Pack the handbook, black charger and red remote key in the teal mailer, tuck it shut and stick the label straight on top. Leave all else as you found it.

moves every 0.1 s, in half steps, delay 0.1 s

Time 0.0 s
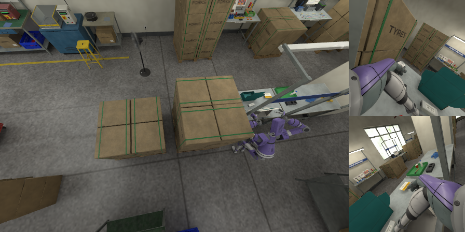C568 R972925450459552575588503547096t515488623i521606624m504606625r487607622e999902366 L880945445553545572581496442096t515512623i521394624m504394625r487393622e821971378

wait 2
L499500503499502503500
L500500507499504505500
L501502513497506511500e507504508
L501502518496508514500e511508512
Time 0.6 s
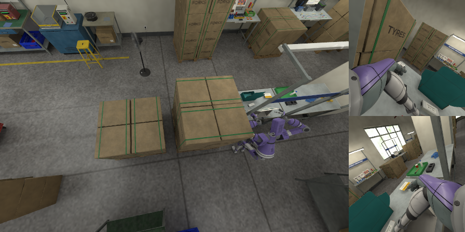C568 R972925450459552575588503547096t515488623i521606624m504606625r487607622e999902366 L880945445553546571581497441096t515512623i521394624m504394625r487393622e821971378

L499504522495512519500e511510512
L497504527494514522500e511508512
L497506532493518525500e515510514
L497508534494520529500e516512516
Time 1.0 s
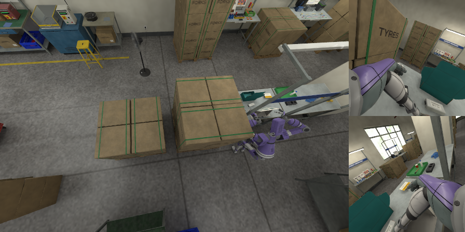C568 R972925450459552575588503547096t515488623i521606624m504606625r487607622e999902366 L880946449552555565575505435096t515512623i521394624m504394625r487393622e823972380

L496512537493524532500e520514519
L493512541494526534500e520514519
L493516543495528535500e525516520
L492520546494532538500e526514522
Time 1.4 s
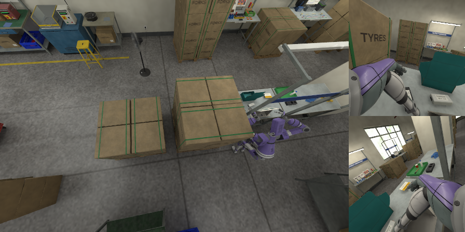C568 R972925450459552575588503547096t515488623i521606624m504606625r487607622e999902366 L879948456549570553561516423096t515512623i521394624m504394625r487393622e827975384

L492524546494534538500e528514521
L490528547495536540500e528514521
L489532545498538540500e530516520
L490538547500540539500e533518520
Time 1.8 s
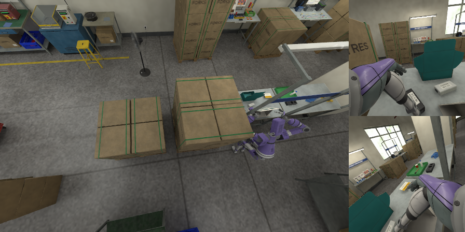C568 R972925450459552575588503547096t515488623i521606624m504606625r487607622e999902366 L876955466537585537531526409096t515512623i521394624m504394625r487393622e833977388

L490542547501542538500e534518520
L492546546503542537500e533516518
L500500500500500500500
hold
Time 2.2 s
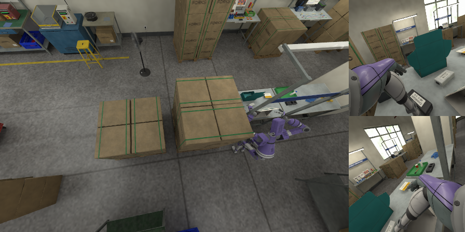C568 R972925450459552575588503547096t515488623i521606624m504606625r487607622e999902366 L875959472529590531511529405096t515512623i521394624m504394625r487393622e837980391

hold
L498500501
hold
hold
Le518512508
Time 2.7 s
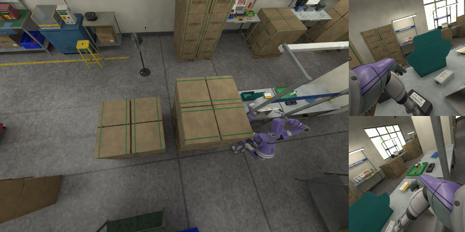C568 R972925450459552575588503547096t515488623i521606624m504606625r487607622e999902366 L875960472529591531510529405096t515512623i521394624m504394625r487393622e837980392

Le542526517
Le560534523
L503500501e565532525
Le570526525
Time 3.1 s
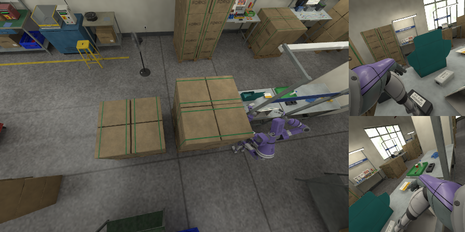C568 R972925450459552575588503547096t515488623i521606624m504606625r487607622e999902366 L875960472529590531510529405096t515512623i521394624m504394625r487393622e844984394

Le569520523
Le546512513
hold
hold
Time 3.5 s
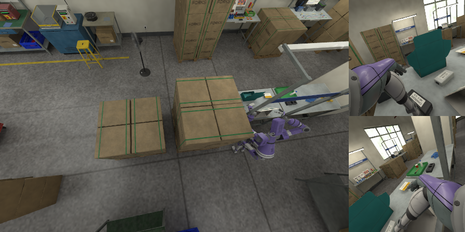C568 R972924450459552575588503547096t515488623i521606624m504606625r487607622e999902366 L875960472529590531510529405096t515512623i521394624m504394625r487393622e857988399

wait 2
L500500500
L498502501501502502500
L500508507500508507500e504502502
L497518515500514512500e509500504
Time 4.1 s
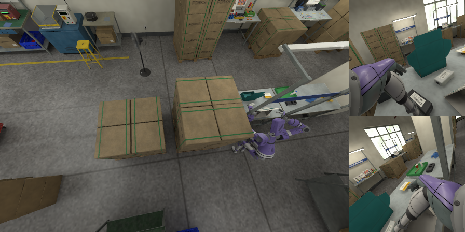C568 R972925450459552575588503547096t515488623i521606624m504606625r487607622e999902366 L875960472529591531510529405096t515512623i521394624m504394625r487393622e857988399

L500528523501522518500e512502505
L498536529502530524500e511502503
L499546535503536529500e515502505
L500552539505542532500e519500505
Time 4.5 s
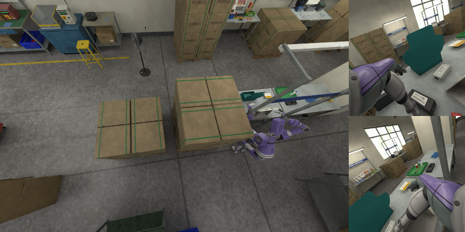C568 R972925450459552575588503547096t515488623i521606624m504606625r487607622e999902366 L874965476522594527492530405096t515512623i521394624m504394625r487393622e859989399

L501560541507544533500e519502505
L503564542510546533500e521502504
L504568539512546532500e518504503
L508566537512546530500e518502503
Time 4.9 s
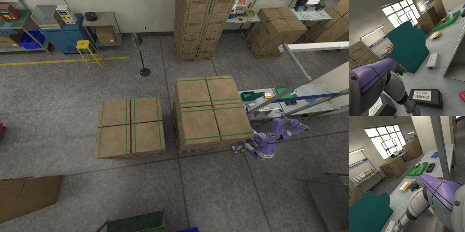C568 R972925450459552575588503547096t515488623i521606624m504606625r487607622e999902366 L874977485508596526457527414096t515512623i521394624m504394625r487393622e863989401

L510566533513544527500e518502503
L512556530515538522500e518502503
L511548524514532520500e514502501
L510538517511526515500e510502501
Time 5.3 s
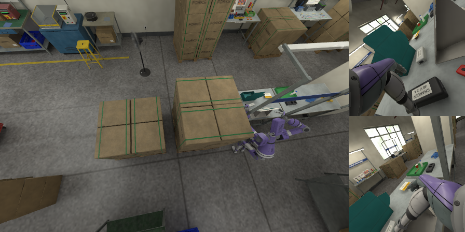C568 R972924450459552575588503547096t515488623i521606624m504606625r487607622e999902366 L875989491500595533431524432096t515512623i521394624m504394625r487393622e866989401

L509526511508518509500e507500500
L504514507e504502500
L501504502501502502500
hold
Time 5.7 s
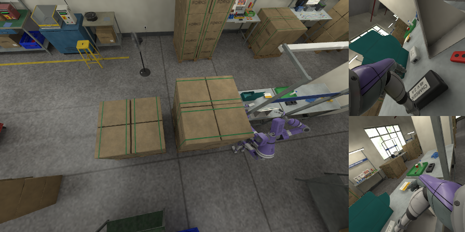C568 R972924450459552575588503547096t515488623i521606624m504606625r487607622e999902366 L877996495498592539419521446096t515512623i521394624m504394625r487393622e868989402

hold
hold
L497518499501502502500t500496501i500504501m500504500r500505500e492508493
L497536499t500490501i500510501m500510500r500510500e481516488
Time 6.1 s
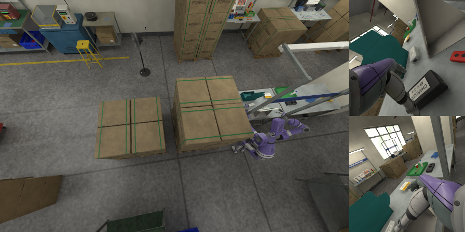C568 R972925450459552575588503547096t515488623i521606624m504606625r487607622e999902366 L877996495498592539418521446096t515512623i521394624m504394625r487393622e868989402

L497544499500504500500t500489501i500512501m500512500r500512500e477518483
L499540498t500487500i500512500m500512500r500512500e476514486
L497530499t500495501i500502500m500501500r500506500e482510489
L499526498t500481500i500510500m500505500r500505500e488508491
